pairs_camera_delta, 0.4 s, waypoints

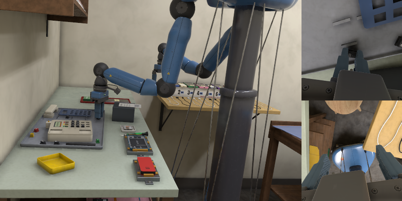R 63 -111 2027, -8 97 21, 82 -5 57, 94. L -257 73 1543, -8 97 21, 33 -17 93, 16. Base. Camera 441, 8 -97 -21

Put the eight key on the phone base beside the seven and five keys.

R: position x=+0 y=+0 z=+0 | L: position x=-7 y=-28 z=-66 rotation rx=+0.8 ry=-8.8 rz=-1.7 grip=-3 | base forward=+0 left=+0 turn_left=+0.0
